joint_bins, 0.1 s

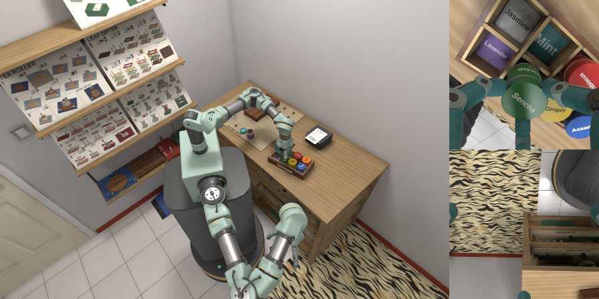R joints 91 85 -67 131 -126 137 87, 298 -400 259, 0 0 -100, 0 100 0, 142, tips 0 -82 147, 71 41 147, -71 41 147. L joints 81 37 -88 111 -133 107 58, 458 154 101, 1 -1 -100, 95 32 1, 41, tips 0 28 145, 24 -14 146, -25 -16 146. Torso joints 350. Base. Camera 134 -742 1306, -1 65 -76, 98 -16 -14

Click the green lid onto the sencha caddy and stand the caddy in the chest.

128 128 128 128 128 128 128 255 128 128 128 128 128 128 128 128 128 126 128 127 127 127 126 129 47 128 128 128 128 128 128 128 128 128 128 128 128 128
